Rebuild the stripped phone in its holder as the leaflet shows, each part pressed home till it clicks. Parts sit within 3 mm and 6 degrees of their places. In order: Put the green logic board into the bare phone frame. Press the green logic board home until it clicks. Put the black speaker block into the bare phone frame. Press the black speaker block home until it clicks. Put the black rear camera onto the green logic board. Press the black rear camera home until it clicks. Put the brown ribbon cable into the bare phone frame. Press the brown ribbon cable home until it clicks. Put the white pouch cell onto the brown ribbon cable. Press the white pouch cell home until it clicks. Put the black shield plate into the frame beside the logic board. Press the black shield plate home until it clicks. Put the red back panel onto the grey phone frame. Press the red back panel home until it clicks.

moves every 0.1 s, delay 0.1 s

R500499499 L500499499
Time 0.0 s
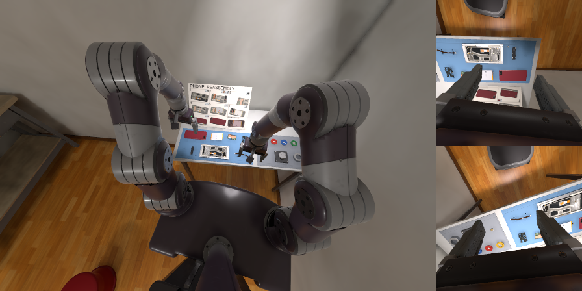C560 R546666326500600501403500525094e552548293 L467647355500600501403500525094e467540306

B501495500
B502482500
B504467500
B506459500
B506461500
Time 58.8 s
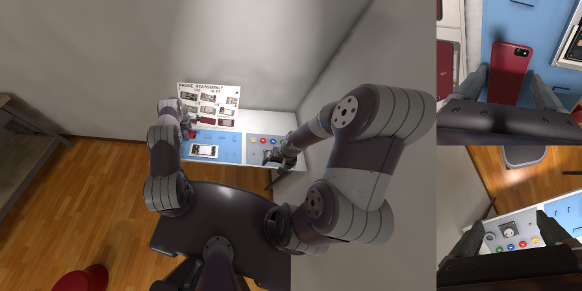C560 R574666314501600501403500525094e568545286 L453717399500600500492500400081e458611350

hold
hold
L501499499
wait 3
L501505499
L502511500
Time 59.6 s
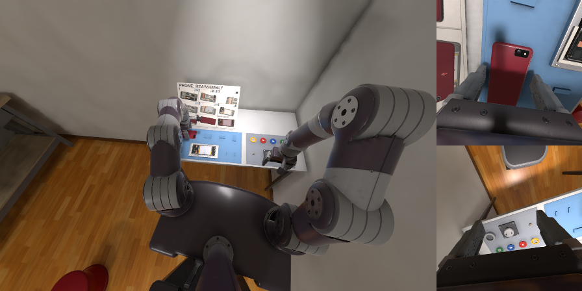C560 R574666314500600501403500525094e568545286 L453717399500600500491500400081e458610350

L502512500
L501509499501501500500
L500506498
L500502499
L500500499
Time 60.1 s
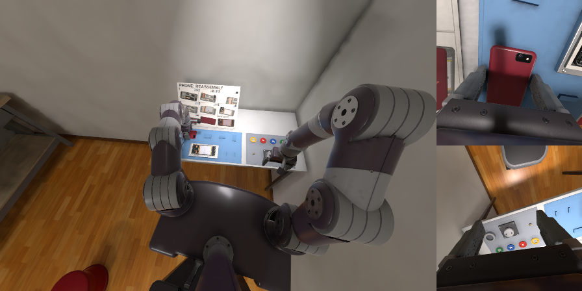C560 R574666314500600501403500525094e568545286 L453723399500600501491501400081e459616350

hold
hold
L500499499500500500496
hold
L500499499500500500496
hold
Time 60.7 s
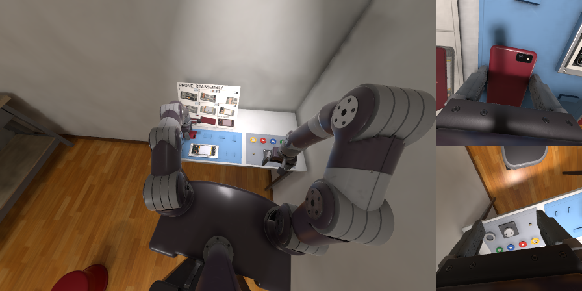C560 R574666314500600501403500525094e568545286 L453723399500600501491501400074e459616350

L501499499500500501496
hold
L501499498500500500500
hold
L500499499
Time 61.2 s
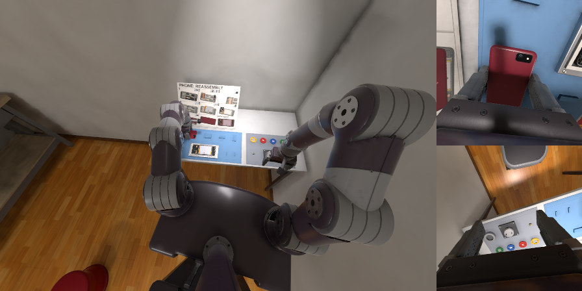C560 R574666314500600501403500525094e567545286 L454723399500600501491501400073e459616350

hold
hold
L500493499
L501487498500502500500
L503483495500512500500
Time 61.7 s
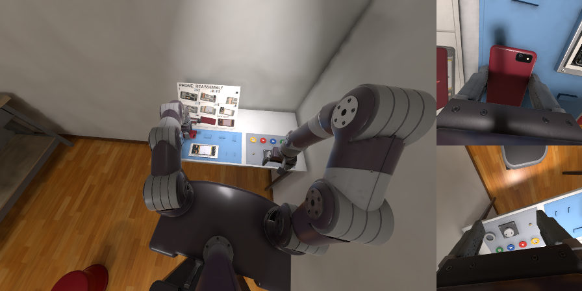C560 R574666314500600501403500525094e568545286 L454721399500600501490501400073e459615350

L505482492500525500500
L507483488500536500500
L509486486499542500500
L510489484499545500500
L511491483499545500500
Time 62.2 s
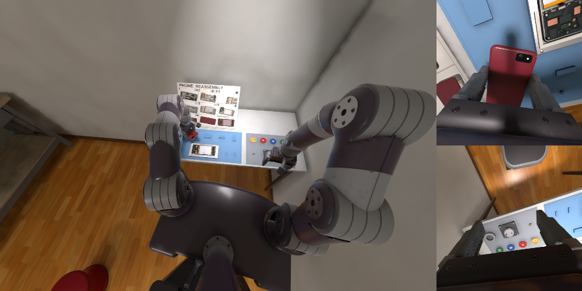C560 R574666314501600500403500525094e568545286 L457714394500600501438500421073e460604349

L511493482499547499500
L511494481499547499500
L511495481500546500500
L512496481500546500500
L512498481500545500500
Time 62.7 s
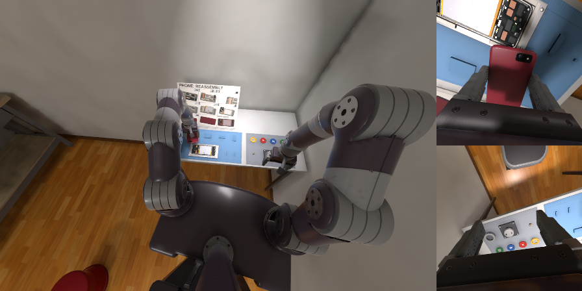C560 R574666314501600500403500525094e568545286 L463711385500600501400500495073e464596347

L511498482500545500500
L511499482500546500500
L511500481499547500500
L511501481499546499500
Re500500500 L511502481500545499500e507496501
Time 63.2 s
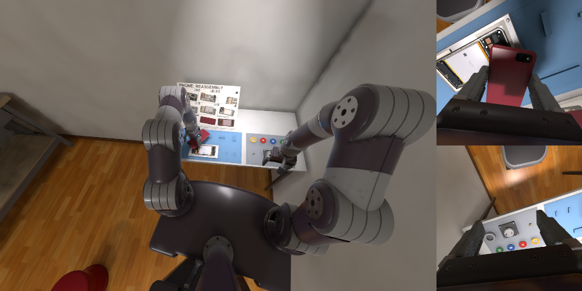C560 R574666314500600500403500525094e567545286 L468711376500600500430500571073e468591345

L510504482500546500500
L509505482500544500500
L509508483500538499500
L508510486500529499500
L505509491500516500500
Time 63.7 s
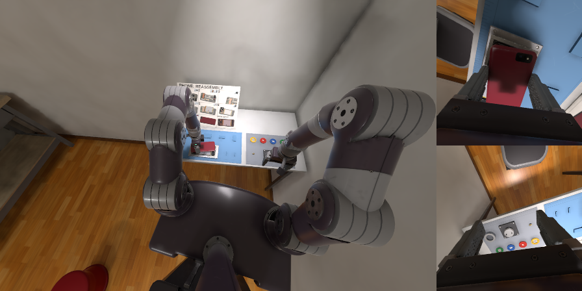C560 R574666314500600500403500525094e567545286 L473715367501600500499500600073e471591345

L503507495500507500500
hold
hold
hold
hold
L499501500501500500500
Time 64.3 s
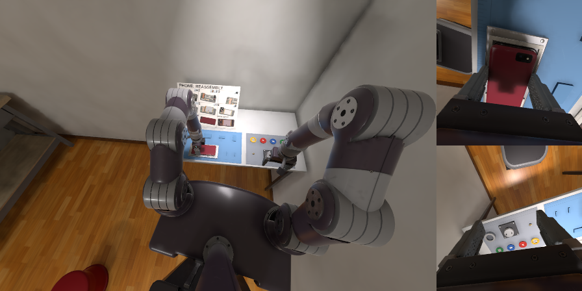C560 R574666314500600501403500525094e567545286 L475718365500600500509500600073e473594345

L498503501
L499504501
L500502500
hold
hold
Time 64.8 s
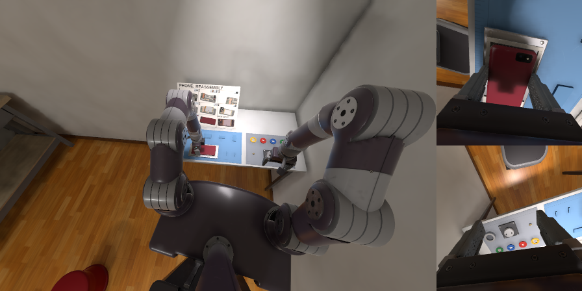C560 R574666314500600501403500525094e567545286 L474719366500600500509500600073e472595345

L500499499500500500510
L500499499500500500505
hold
L501495499
L502491499
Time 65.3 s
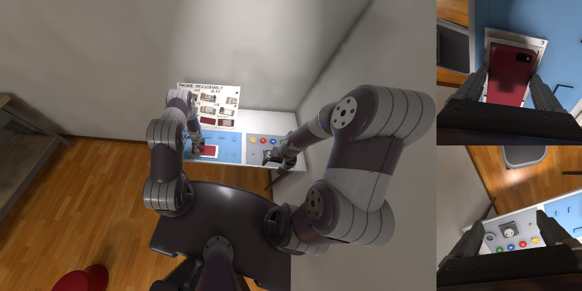C560 R574666314500600501403500525094e567545286 L474719366500600500509500600078e472595345

L507492499
L513496498500500500464
L515498498
L514499498
L510501498
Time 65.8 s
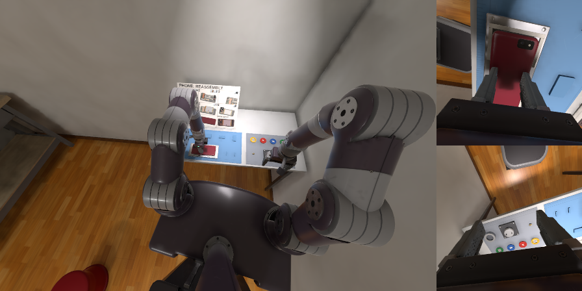C560 R574666314500600501403500525094e567545286 L479717365500600500509500600042e476593344

L505502498500500500500
L501502499
L500503499
L500505499
L500507499
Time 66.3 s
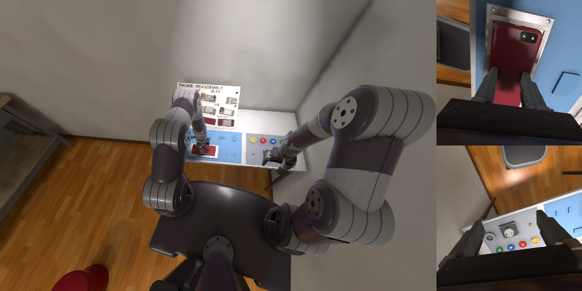C560 R574666314500600501403500525094e567545286 L481718365500600500509500600042e478594344

L500509500
L500511499
L500511499
hold
hold
L500502499
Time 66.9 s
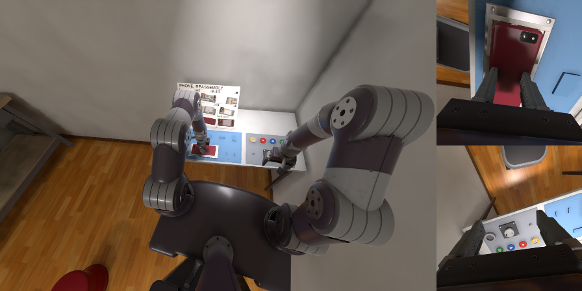C560 R574666315500600501403500525094e567545288 L481719366500600501509499600042e478595346

L500492499500500500540
L497475498500500500540
L491460497500500500537
L481455493
L472456491
